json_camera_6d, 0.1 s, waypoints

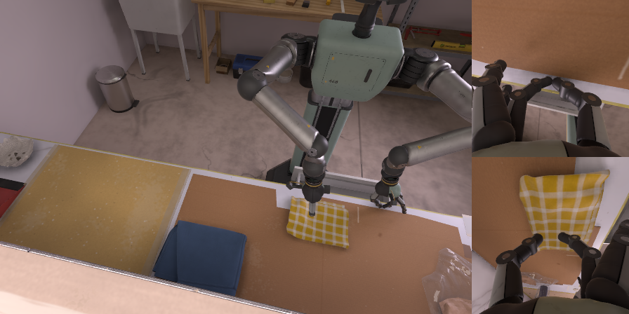R 292 197 1124, 15 73 67, 22 -69 70, 25, tips 0 -22 145, 23 103 129, 0 21 147, -23 100 132. L 625 206 1246, 16 75 64, -96 -2 26, 0, tips 0 12 141, 23 -76 146, 0 -4 145, -23 -76 146. Base. Camera 1979, 1 -61 -79
{"right": {"position": [0.292, 0.197, 1.124], "rotation": [-0.965, -0.043, 0.258, 0.216, -0.686, 0.695], "gripper": 0.025, "thumb": [0.000, -0.022, 0.145], "index": [0.023, 0.103, 0.129], "middle": [0.000, 0.021, 0.147], "ring": [-0.023, 0.100, 0.132]}, "left": {"position": [0.625, 0.206, 1.246], "rotation": [-0.207, 0.663, -0.719, -0.965, -0.016, 0.263], "gripper": 0.000, "thumb": [0.000, 0.012, 0.141], "index": [0.023, -0.076, 0.146], "middle": [0.000, -0.004, 0.145], "ring": [-0.023, -0.076, 0.146]}, "base": [0.000, 0.000, 0.000]}

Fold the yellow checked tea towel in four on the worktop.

{"right": {"position": [0.292, 0.198, 1.124], "rotation": [-0.965, -0.043, 0.258, 0.216, -0.686, 0.695], "gripper": 0.024, "thumb": [0.000, -0.022, 0.145], "index": [0.023, 0.102, 0.129], "middle": [0.000, 0.021, 0.147], "ring": [-0.023, 0.103, 0.129]}, "left": {"position": [0.625, 0.206, 1.247], "rotation": [-0.207, 0.664, -0.719, -0.965, -0.016, 0.263], "gripper": 0.000, "thumb": [0.000, 0.014, 0.142], "index": [0.023, -0.084, 0.143], "middle": [0.000, -0.002, 0.144], "ring": [-0.023, -0.084, 0.142]}, "base": [0.000, 0.000, 0.000]}
